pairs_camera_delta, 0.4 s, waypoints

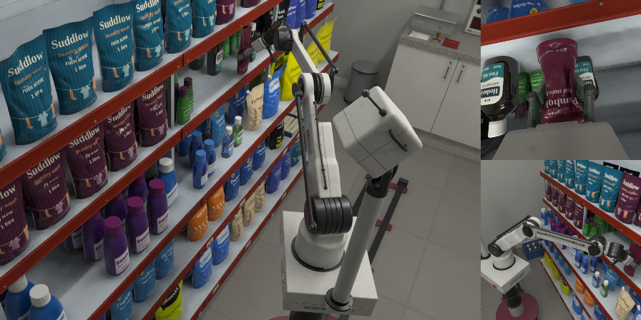R 8 -491 2287, -69 30 67, -48 51 -72, 45. Base. Camera 1446, 8 -78 -62

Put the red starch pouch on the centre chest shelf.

position x=-28 y=+6 z=+21 rotation rx=+0.2 ry=+0.0 rz=+0.2 grip=-2 | base forward=+0 left=+0 turn_left=+0.0
